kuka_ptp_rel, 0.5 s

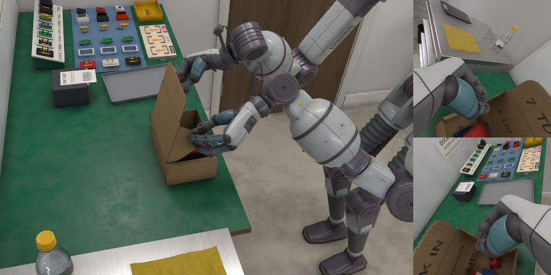R joints 44 9 -27 116 -16 -99 122, 750 -84 971, 69 38 -62, 22 -92 -32, 1, tips 21 44 153, 30 65 154, 6 67 154. L joints 39 18 -31 119 -21 -84 132, 743 114 966, 81 -37 -45, -30 -93 22, 0, tips 22 -44 154, 30 -64 154, 6 -65 154. Torso joints 491. Base. Camera 980 914 1731, -23 -70 -68, -96 26 6

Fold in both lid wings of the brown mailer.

R: PTP_REL {A1 -11.26, A2 7.24, A3 -4.06, A4 2.37, A5 -12.75, A6 25.12, A7 11.59}
R: GRIP(0.0)
L: PTP_REL {A1 -7.90, A2 -0.24, A3 -3.55, A4 -4.10, A5 -25.75, A6 13.05, A7 15.34}
L: GRIP(0.0)
